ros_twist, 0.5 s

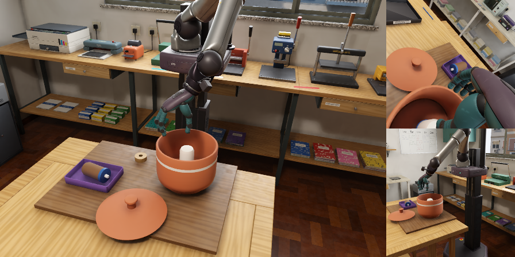R 544 108 243, 5 8 -100, 38 -92 -6, 60, tips 15 9 124, 21 84 125, 4 85 125, -13 85 122, -28 86 109. Base. Camera 1334 357 717, -85 -21 -49, -26 97 4

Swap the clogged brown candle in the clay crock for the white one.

twist: {linear: {x: 0.196, y: -0.153, z: -0.019}, angular: {x: 0.36, y: -0.54, z: 0.73}}
gripper: {position: 0.060}
thumb: {thumb_x: 0.000, thumb_y: 0.000, thumb_z: 0.000}
index: {index_x: 0.000, index_y: 0.000, index_z: 0.000}
middle: {middle_x: 0.000, middle_y: 0.000, middle_z: 0.000}
ring: {ring_x: 0.000, ring_y: 0.000, ring_z: 0.000}
little: {little_x: 0.000, little_y: 0.000, little_z: 0.000}
cmd_vel: {linear: {x: 0.000, y: 0.000}, angular: {z: 0.000}}
